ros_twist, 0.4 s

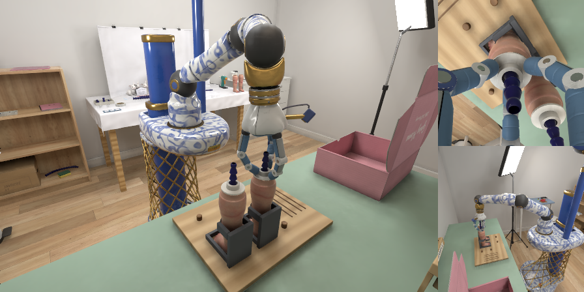R 622 -96 212, 7 5 -100, 40 -92 -2, 28, tips 0 -23 147, 22 11 148, -16 9 144. Base. Camera 930 -438 468, -74 53 -41, 58 82 0

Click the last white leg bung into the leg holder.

twist: {linear: {x: -0.002, y: -0.001, z: -0.026}, angular: {x: 0.00, y: 0.00, z: 0.00}}
gripper: {position: 0.013}
thumb: {thumb_x: 0.000, thumb_y: 0.009, thumb_z: -0.006}
index: {index_x: -0.011, index_y: -0.007, index_z: -0.009}
middle: {middle_x: 0.010, middle_y: -0.006, middle_z: -0.006}
cmd_vel: {linear: {x: 0.000, y: 0.000}, angular: {z: 0.000}}
